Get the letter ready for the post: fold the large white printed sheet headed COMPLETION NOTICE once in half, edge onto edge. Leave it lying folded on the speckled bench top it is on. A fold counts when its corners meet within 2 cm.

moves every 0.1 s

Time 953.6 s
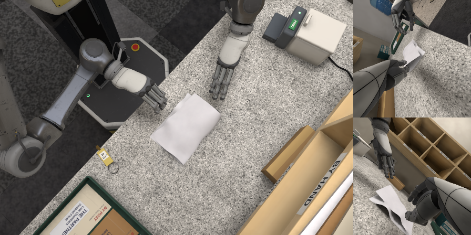C577 R479711314544579458570440461028t515529634i525573635m507573635r489573632e392682272 L539716343536591479559495580038t531395601i528348608m505335610r481343605e564621441

R521485500514503511500t498490500i500510500m500510500r500510500e522496497 L505502504500502499500
R520487499514503511500t498489500i500510500m500510500r500511500e524495497 L504502504500501499500
R521488498513503511500t498489500i500510500m500511500r500511500e524495497 L505502504500501498500
R521491498513503511500t498489499i500511500m500511500r500511500e523495498 L505503503
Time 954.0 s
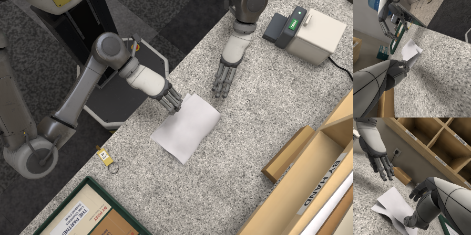C577 R487706315528592474577462448054t513516634i525586635m507586635r489587632e401680271 L542717345537590479561494579038t531395601i528348608m505335610r481343605e564621442

R522493498513502511500t498490499i500511500m500511500r500510500 L504502503500502499500
R523495497513502511500t498490500i500511500m500510500r500510500 L504502504500502499500
R525497496512502512500t498489500i500510500m500510500r500510500 L505502504500502499500
R527500495511501513500t498489500i500510500m500510500r500511500 L505503504
